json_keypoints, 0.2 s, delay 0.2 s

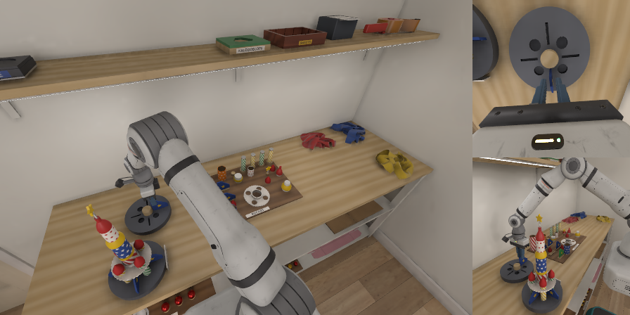R 632 222 871, 0 1 -100, 100 -1 0, 19. Camera 0 115 1586, 68 -31 -66, -42 -91 0
{"arm": {"points": [631.4, 221.6, 990.5, 612.7, 222.8, 870.4, 651.2, 222.2, 870.6]}}

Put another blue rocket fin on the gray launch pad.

{"arm": {"points": [621.7, 187.6, 1031.7, 599.6, 187.8, 911.7, 644.1, 187.2, 911.7]}}
